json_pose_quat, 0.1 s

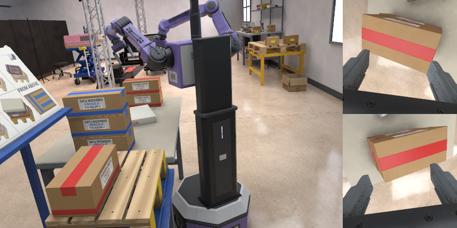R 467 100 360, 18 35 -92, 43 82 39, 94. L 566 287 359, -18 -34 -92, 44 81 -39, 94. Base. Camera -1321 769 565, 88 -36 -32, -41 -91 -9
{"right": {"position": [0.467, 0.100, 0.360], "rotation": [0.047, 0.233, 0.952, 0.194], "gripper": 0.094}, "left": {"position": [0.566, 0.287, 0.359], "rotation": [0.048, -0.239, -0.951, 0.192], "gripper": 0.094}, "base": [0.000, 0.000, 0.000]}

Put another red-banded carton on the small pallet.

{"right": {"position": [0.466, 0.100, 0.360], "rotation": [0.048, 0.233, 0.952, 0.194]}, "left": {"position": [0.565, 0.287, 0.359]}, "base": [0.020, 0.000, -0.007]}
